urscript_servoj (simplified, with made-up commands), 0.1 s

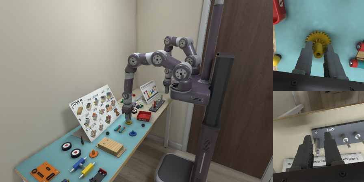R joints 22 32 41 116 -1 -9 -21, 284 -279 125, 0 0 -100, 0 100 0, 24. L joints 5 64 21 86 0 9 -5, 438 222 36, -1 0 -100, 1 100 0, 25. Torso joints 850. Base. Camera -103 1026 684, 46 -80 -38, -87 -49 -1
right: servoj([0.3853, 0.5608, 0.7120, 2.0232, -0.0142, -0.1586, -0.3710])
right: rq_move(189)
left: servoj([0.0879, 1.1182, 0.3664, 1.5042, -0.0063, 0.1584, -0.0900])
left: rq_move(188)
set_torso([0.850])
set_base([0.000, 0.000, 0.0000])

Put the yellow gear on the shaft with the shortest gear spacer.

left: servoj([0.0880, 1.1368, 0.3716, 1.4918, -0.0066, 0.1424, -0.0899])
set_base([0.000, 0.000, -0.0001])
